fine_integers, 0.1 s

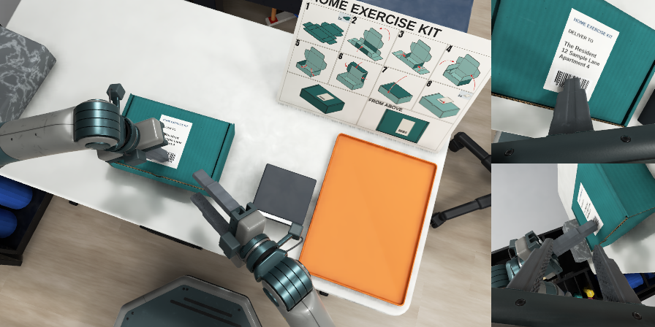R 462 56 910, 46 84 -28, -50 -2 -87, 60. L 518 177 827, 15 -20 -97, 53 -81 25, 0. Base. Camera 317 -93 1767, 25 9 -96, 33 -94 0
46242,5646,90972,-16552,8480,-449,5978,51823,17728,82689,27835,8270,1265,0,0,0,0

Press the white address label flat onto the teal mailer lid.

46294,5671,90975,-16546,8475,-445,5978,51817,18480,86562,27831,8257,1236,23,5,4,3
